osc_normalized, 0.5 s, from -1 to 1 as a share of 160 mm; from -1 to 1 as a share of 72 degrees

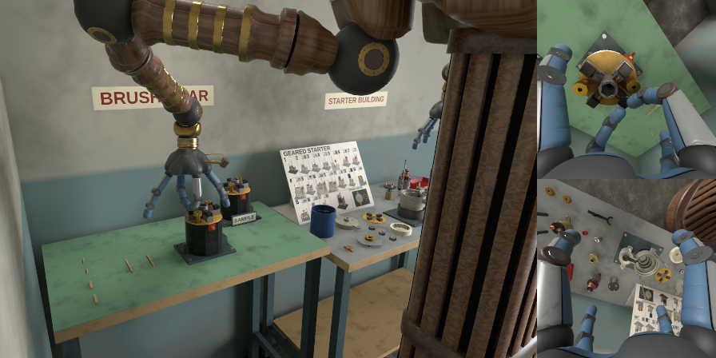R 390 -636 1060, 0 0 -100, 44 90 0, 195, tips 0 -110 179, 109 0 179, 0 109 179, -109 0 179. L 561 377 946, -10 6 -99, -99 4 10, 11, tips 0 15 163, 122 0 174, 0 -16 163, -121 0 174. Base. Camera -393 791 1373, 77 -56 -31, -58 -81 3

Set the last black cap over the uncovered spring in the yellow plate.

[-0.001, -0.002, -0.001, 0.000, 0.000, 0.000, -1.00, 0.000, 0.000, 0.000, 0.000, 0.000, 0.000, 0.000, 0.000, 0.000, 0.000, 0.000, 0.000, -0.006, -0.002, -0.023, 0.009, 0.004, 0.004, 1.00, 0.000, 0.000, 0.000, 0.000, 0.000, 0.000, 0.000, 0.000, 0.000, 0.000, 0.000, 0.000, 0.000, 0.000, 0.000]
